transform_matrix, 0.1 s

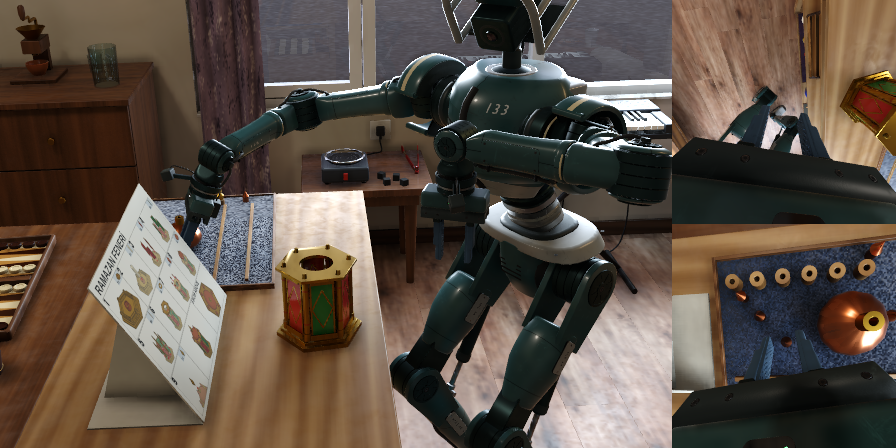R 597 -407 64, 39 -16 -91, -37 -93 1, 32. L 338 192 197, 0 0 -100, 60 -80 0, 40. Base. Camera 1232 1194 880, -49 -76 -42, -83 56 -3
right matrix: 0.845 -0.371 0.385 0.597 -0.335 -0.929 -0.159 -0.407 0.417 0.005 -0.909 0.064; gripper: 0.032
left matrix: 0.801 0.599 -0.001 0.338 0.599 -0.801 0.000 0.192 -0.001 -0.001 -1.000 0.197; gripper: 0.040
base: 0.000 0.000 0.000

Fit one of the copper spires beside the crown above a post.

right matrix: 0.845 -0.371 0.385 0.597 -0.335 -0.929 -0.159 -0.407 0.417 0.005 -0.909 0.060
